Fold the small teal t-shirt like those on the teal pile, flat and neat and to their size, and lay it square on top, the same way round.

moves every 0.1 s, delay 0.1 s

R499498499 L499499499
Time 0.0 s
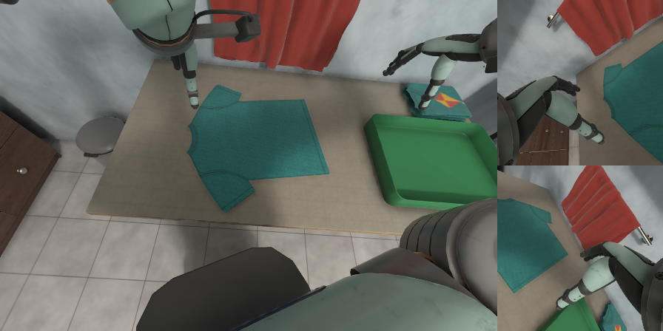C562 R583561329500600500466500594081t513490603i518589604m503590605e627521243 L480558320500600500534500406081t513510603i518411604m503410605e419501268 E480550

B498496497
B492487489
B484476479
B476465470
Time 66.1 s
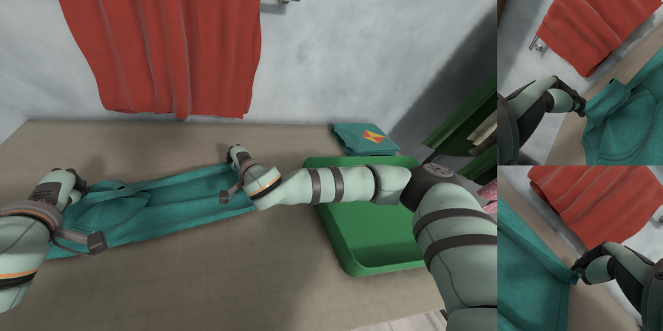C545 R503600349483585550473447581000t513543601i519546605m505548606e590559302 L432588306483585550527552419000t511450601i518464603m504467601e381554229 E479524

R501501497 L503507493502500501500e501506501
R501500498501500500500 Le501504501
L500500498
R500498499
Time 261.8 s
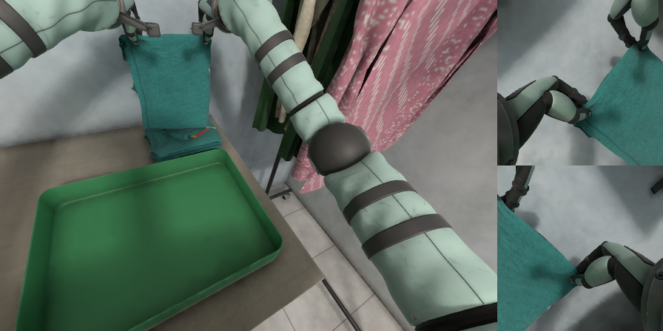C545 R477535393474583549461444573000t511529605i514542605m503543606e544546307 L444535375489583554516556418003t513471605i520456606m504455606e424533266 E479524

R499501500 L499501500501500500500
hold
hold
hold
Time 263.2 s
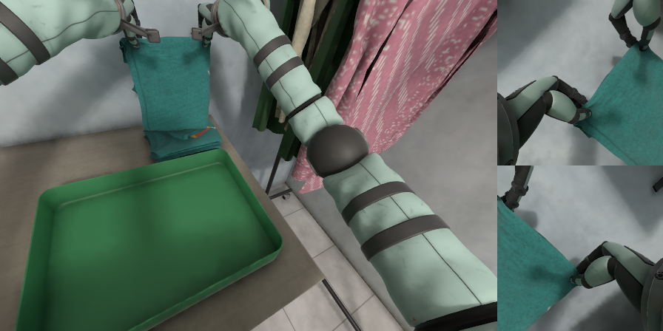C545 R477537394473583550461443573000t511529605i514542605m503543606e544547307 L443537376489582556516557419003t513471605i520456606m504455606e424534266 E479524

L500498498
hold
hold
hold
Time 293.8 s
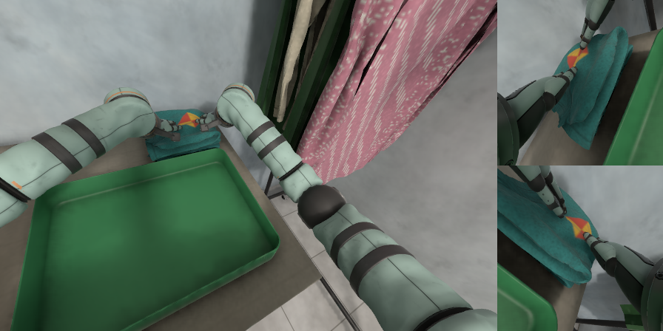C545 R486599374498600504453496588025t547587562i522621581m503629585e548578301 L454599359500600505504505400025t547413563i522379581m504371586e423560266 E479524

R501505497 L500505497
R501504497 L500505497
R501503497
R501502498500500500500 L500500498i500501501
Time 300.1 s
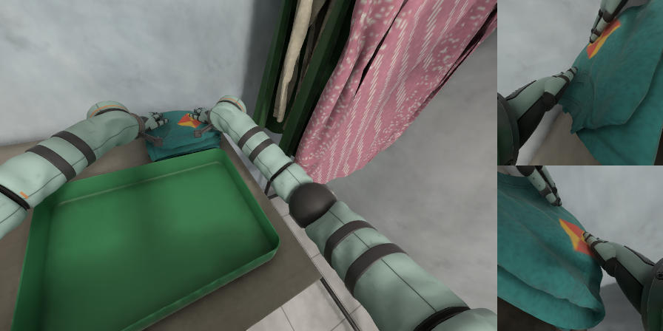C545 R479603386489597522455475586025t547587562i522620581m504629586e543576301 L442603370499597525504525403025t547413563i522379581m504371586e424564265 E479524

R501505497 L501504497
R501505497 L500505497
R501505497 L500505497
R501503497 L500503497
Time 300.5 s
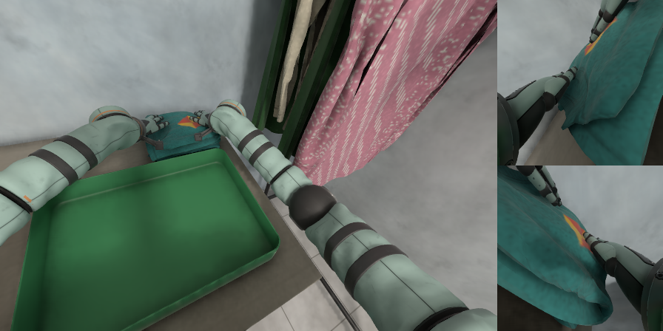C545 R479606385489597522455475586025t547587562i522621581m504629586e543578301 L442606370499597525504525403026t547413563i522379581m504371585e424565265 E479524

R501502498 L500502497i500501501
L500501497
hold
R501501498i501498502 L500501497m499502502
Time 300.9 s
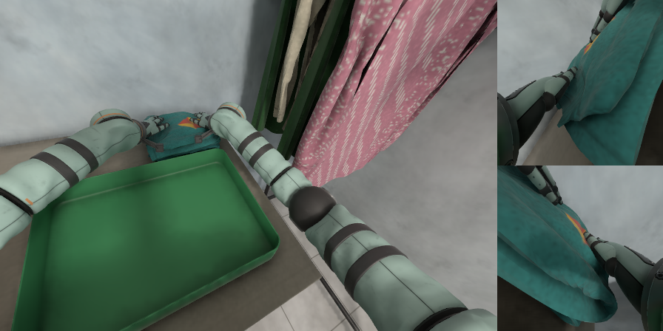C545 R479606386488597522455475586025t547588562i522622580m504629586e544578301 L442607370499597526504526403026t547413563i523378580m504370584e424566265 E479524

Li500502503m499502503
Li500503503
Rt500499501m499500500 Lt500500499i500504504m499503504
Ri500497503 Lm499504504
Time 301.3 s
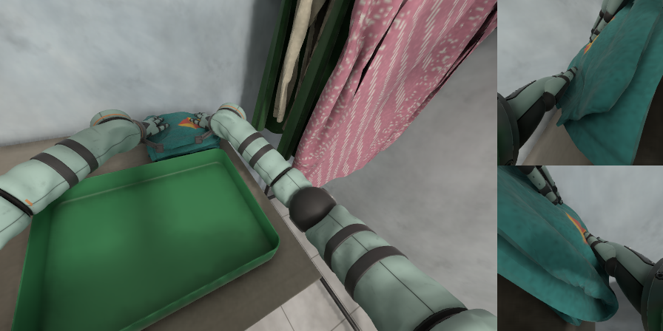C545 R479607385488597522455475586025t547588562i523622580m504629586e544579301 L442607370499597526504526403027t547413563i523378580m504369584e424566265 E479524

Li500503504
Rt500499502 Li500503504m499504504
Ri500497503
Ri500497504 Li500504504
Li500504504m500504505
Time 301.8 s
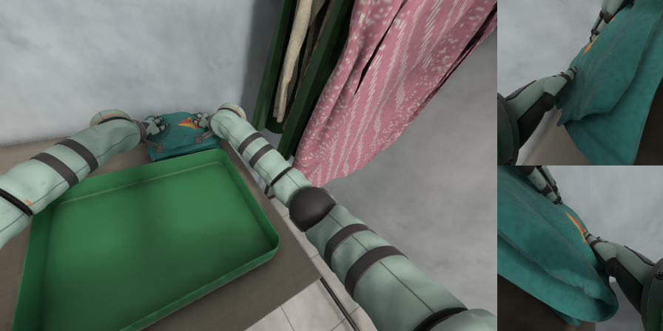C545 R479606385488597522455475586025t547587562i523621580m503629585e544579301 L442607370499597526504526404026t547413562i522379581m504370584e423566265 E479524

hold
hold
R500497499 L499498498i500504504
R500493499500499500500 L499494498m499505505
R500489498i499497503 L499490497i500503504
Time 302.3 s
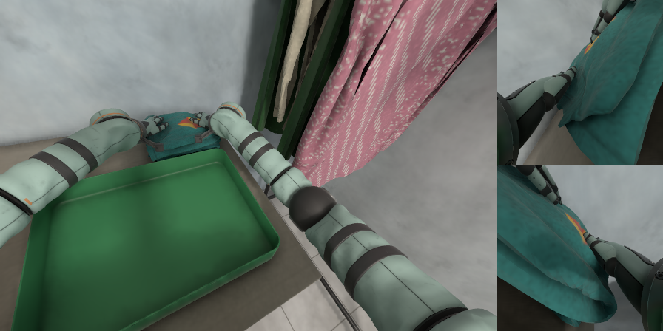C545 R479606385488597522455475586025t546587563i523620582m503629586e544578301 L442606370499597526504526403025t547413562i523380582m504371586e424566264 E479524

R500487498 L500487496m499503503
R500485498 L500483496499500500500
R500485498t500500499i500501499 L498481496i500499498m500498498
R499486498499500499500i501503497 L498480496498500499500i500497497m500497496
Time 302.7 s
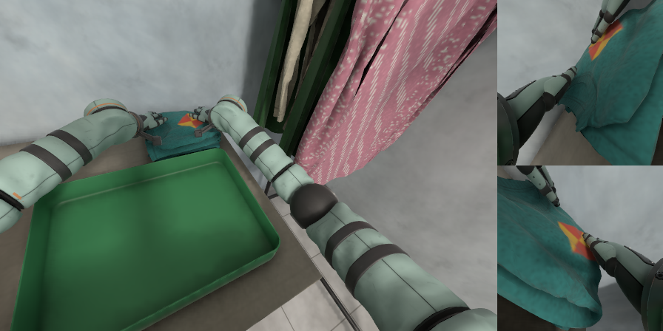C545 R479600385488597522454475585024t546587564i522618584m503629586e544576301 L441599369499597525504525403022t547413562i523382585m503375589e422563264 E479524

R498486498 L497479495m500497496
R495486496498500499500 L492476490497500500500
R491487494497500499500 L487473484495500500500i500500499
R488488493498500499500t500501500 L484473481494500500500i500499498
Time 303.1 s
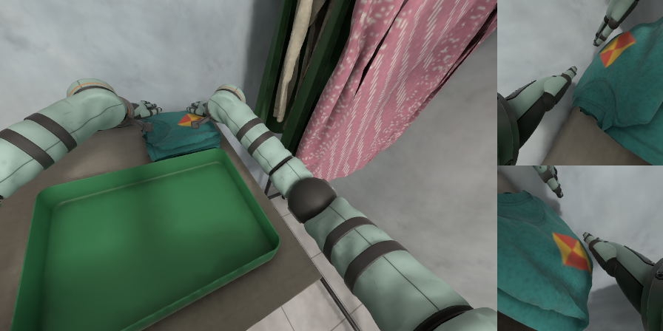C545 R476595384489598519454478586026t546587563i523620581m503629586e541572302 L438590366499598520504520402025t547413562i523379582m503372586e417558263 E479524

R487492493498500499500 L483474480493500500500
R487496494499500499500 L485476479493500499500i500499499
R487501494 L486477479494500499500i500498498
R487503494 L487478479494500500500i500499498
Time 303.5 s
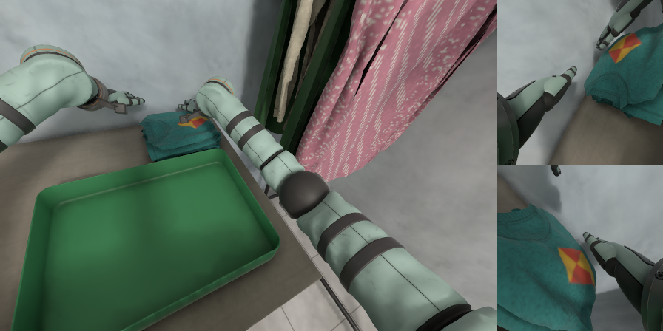C545 R470594382491598517453480586025t546587563i523620581m503629586e535569301 L431580357500599510504510401025t547413562i523380582m503372585e409554260 E479524

R489505495 L489481481494500500500i500498498
R492506496 L492484485495500500500
R497506498 L495488488496500500500i500499498e497490498
R499506498 L498491491497500500500i500499498
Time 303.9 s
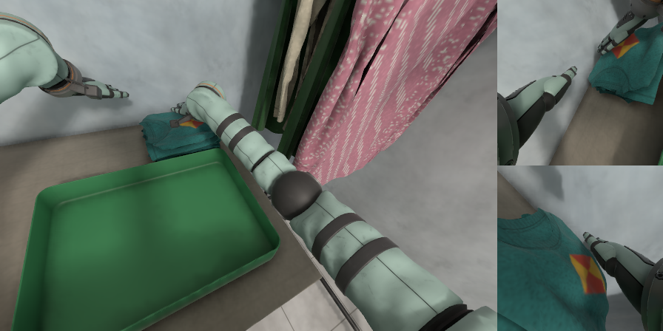C545 R466597382491598517454480586025t546587563i523620581m503629586e532569300 L427573350500600503504503400025t547413562i522379582m503372585e405549257 E479524

R500506497 L498491492497500500500
R501507497 L499493493i500499499
R501506498 L500495495498500500500i500498498
R501506498 L501496496
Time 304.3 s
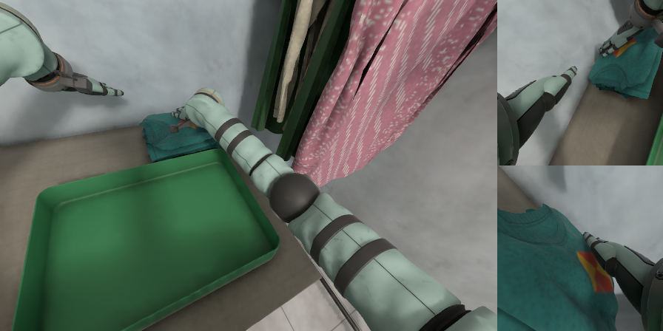C545 R466601382491598517453480586025t546587563i523620581m503629586e532570300 L426571348500600500504500400025t547413562i522380582m503372585e404547257 E479524

R501505498 Li500498498
Li500499498
hold
hold
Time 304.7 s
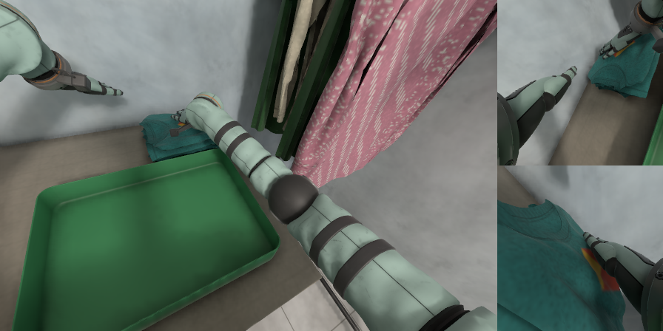C545 R466602382491598517453480586025t546587563i523620581m503629586e531570300 L426571347500600499504499400025t547413562i522380582m503372585e404547257 E479524

Li500499499
hold
R503498497 L501498499
Li500499498
hold
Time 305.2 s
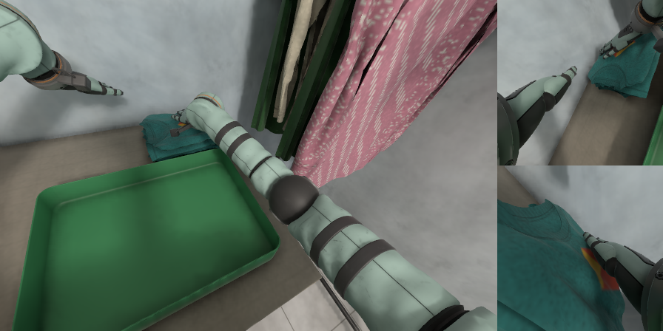C545 R466602382491598517454480586025t546587563i523620581m503629586e532571300 L426571348500600499504499400025t547413562i522379581m503372585e404547257 E479524

L501499499
hold
Li500499499
R502501497 Li500498498
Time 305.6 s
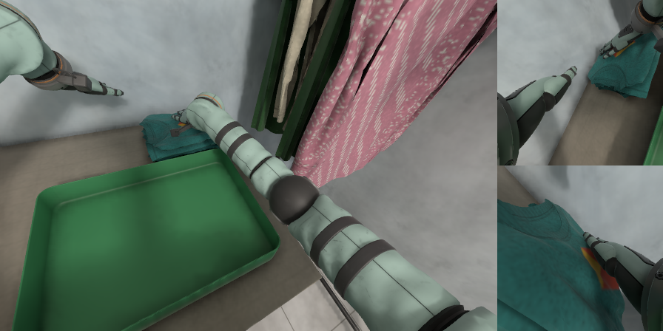C545 R466602382491598517453480586025t546587563i523620581m503629586e532571300 L426571348500600499504499400024t547413562i522380583m503372585e404547257 E479524

R502504497 Li500499498
R502505497 Li500498498
R502505497
R502504497 Li500499498
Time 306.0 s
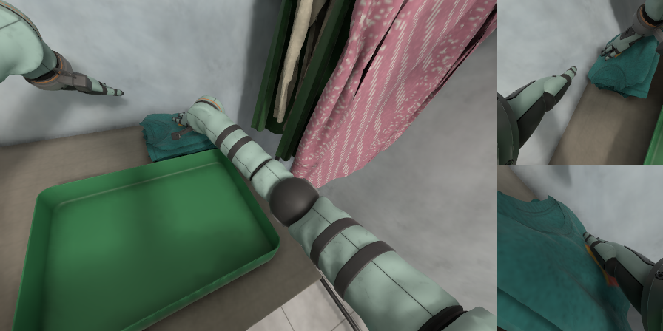C545 R466605381490598518454480586025t546587563i523621581m503630585e532572299 L426571348500600499504499400025t547413562i522380582m503372585e404547257 E479524

R502503497 Li500499498
R502502497m501498502
Rt501500500 Li500499499
R502501498i500498502m501497504 Li501498498
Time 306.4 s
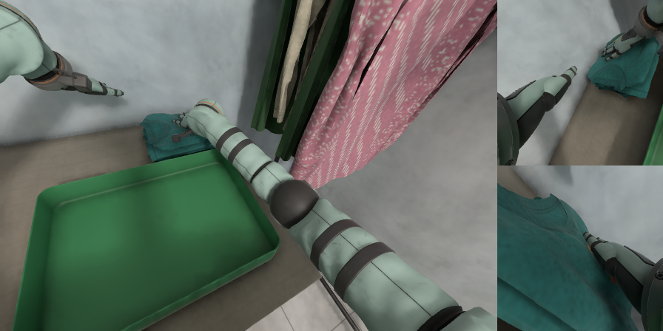C545 R466606381490598518454479586026t546588562i523622580m504631583e533573299 L426571348500600499504499400024t547413562i522381583m503372585e404547257 E479524

R502502497m501496504
Rm500496505 Li501498498
Rt501499500i499498503m500495505 Li500499498
Rt500499500i499497503m500495506
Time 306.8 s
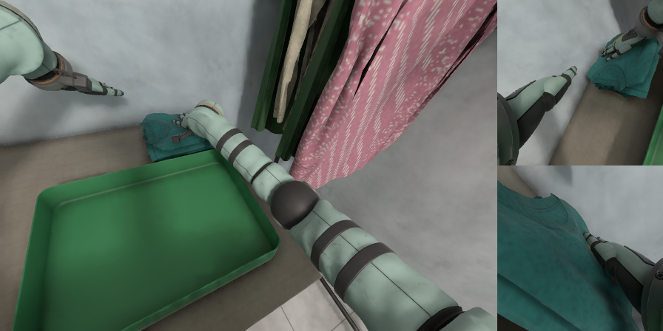C545 R466606381490598518454479586027t547587562i523622580m504631583e533574299 L426571348500600499504499400025t547413562i523379581m503372585e404547257 E479524

Ri499497504m500494507
Ri500497504m501494507 Li500499499
Rt500500501i500497504m501493507
Ri500496504m501493507
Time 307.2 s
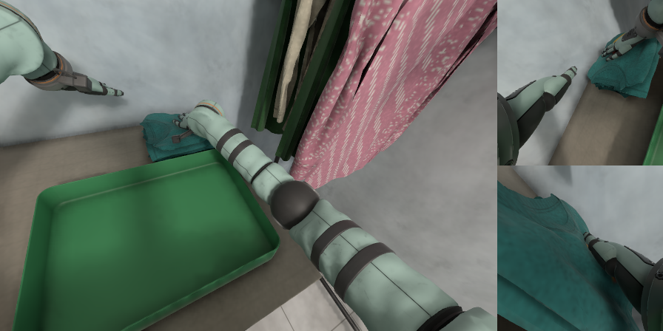C545 R466606381490598519454479586027t547587562i522622580m503631583e533574299 L426571348500600499504499400025t547413562i522380582m503372585e404547257 E479524

Ri500497502m501493507 Li500498498
Ri500497503m501493507
Ri500497503m501493508
hold
R501498498500500500500i500497504
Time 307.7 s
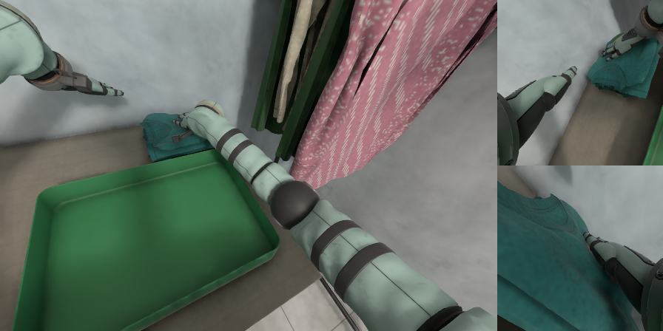C545 R466606381490598519454479586026t547587563i522621581m504630584e533574299 L426571348500600499504499400025t547413562i523379581m503372585e404547257 E479524

R501494498499500499500m501492508
R502488498497500498500
R503479497
R503472497i500500499m500498503
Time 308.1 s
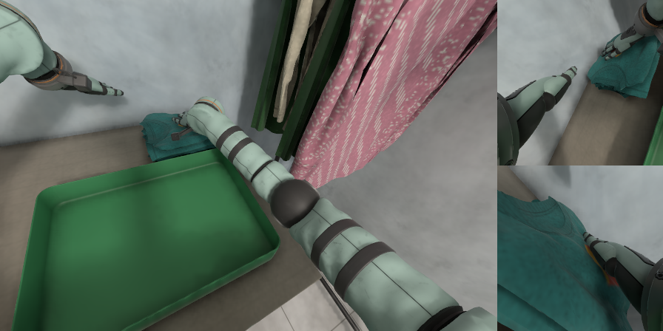C545 R467603381491598518454480586021t547587563i522618584m504624591e533572300 L426571348500600499504499400025t547413562i522379581m503372585e404547257 E479524

R504467498498500500500i500502497m499503497
R506465499498500499500m499506494
R509465498497500498500i500502498
R512465498497500498500
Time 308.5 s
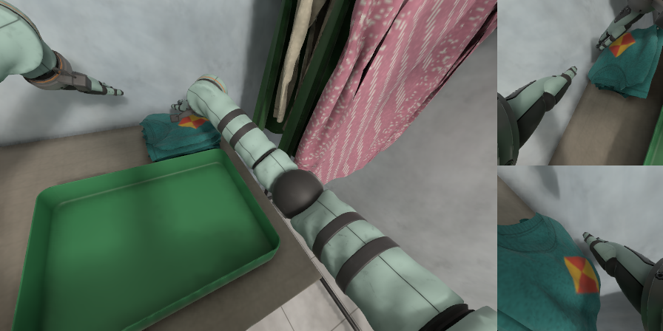C545 R468591381492598516453482587023t547587563i522619582m504625589e533567301 L426571348500600499504499400025t547413562i522379581m503372585e404547257 E479524

R514464497497500498500
R515464496496500498500
R514465496496500498500
R512466496496500498500
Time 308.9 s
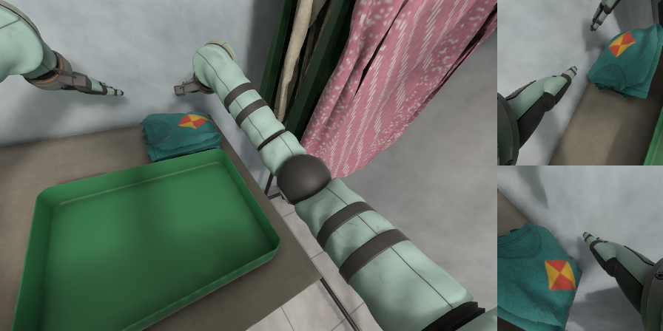C545 R473576380495599510453488587025t547587563i523620582m504628586e534560303 L426571348500600499504499400025t547413562i522379581m503372585e404547257 E479524

R510469496497500498500
R509471495497500499500
R509475495497500499500
R508479496498500498500
